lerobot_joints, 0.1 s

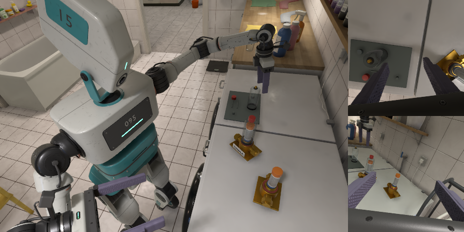R joints 27 27 26 138 -83 91 -19, 381 -156 1226, 47 87 -16, 88 -44 20, 128. L joints 103 90 -83 83 -95 104 29, 376 621 1069, 12 6 -99, 60 -80 2, 74. Torso joints 388. Base. Camera 602 -267 1702, -50 53 -69, 78 62 -10
{"right_j1.pos": 27.0, "right_j2.pos": 26.8, "right_j3.pos": 25.9, "right_j4.pos": 137.6, "right_j5.pos": -83.0, "right_j6.pos": 91.0, "right_j7.pos": -18.9, "right_grip.pos": 100, "left_j1.pos": 103.4, "left_j2.pos": 89.8, "left_j3.pos": -82.5, "left_j4.pos": 83.0, "left_j5.pos": -95.1, "left_j6.pos": 103.5, "left_j7.pos": 28.7, "left_grip.pos": 58, "t1.pos": 388.1, "forward.pos": 0.0, "left.pos": 0.0, "turn_left.pos": 0.0}

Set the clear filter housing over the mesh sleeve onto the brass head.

{"right_j1.pos": 27.0, "right_j2.pos": 26.8, "right_j3.pos": 25.9, "right_j4.pos": 137.6, "right_j5.pos": -83.0, "right_j6.pos": 91.0, "right_j7.pos": -18.9, "right_grip.pos": 100, "left_j1.pos": 101.5, "left_j2.pos": 91.3, "left_j3.pos": -82.5, "left_j4.pos": 75.8, "left_j5.pos": -96.7, "left_j6.pos": 103.1, "left_j7.pos": 26.4, "left_grip.pos": 58, "t1.pos": 388.1, "forward.pos": 0.0, "left.pos": 0.0, "turn_left.pos": 0.0}
